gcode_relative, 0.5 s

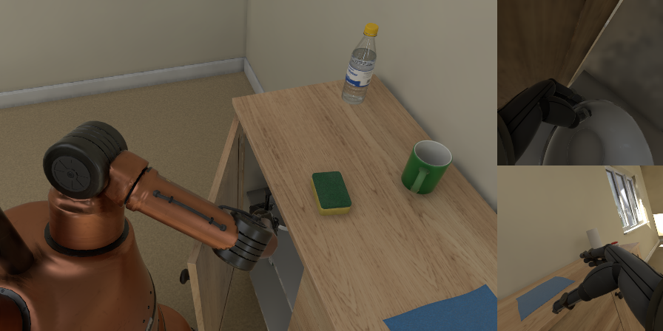R 518 1 968, 51 84 -19, 84 -44 33, 81, tips 13 -10 103, 18 89 104, 3 90 105, -11 90 102. L 224 601 501, 25 87 -42, 84 2 54, 0, tips 13 -33 103, 18 -44 104, 4 -45 105, -11 -43 103. Camera 502 -141 1548, -30 61 -74, 88 47 3

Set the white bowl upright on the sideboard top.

T1 G91 G1 X0.0 Y0.1 Z0.0
T2 G91 G1 X-5.5 Y-16.3 Z21.8 A-0.1 B0.1 C0.5 S0.0
T2 M100 (ring) 0.1 2.0 -1.6
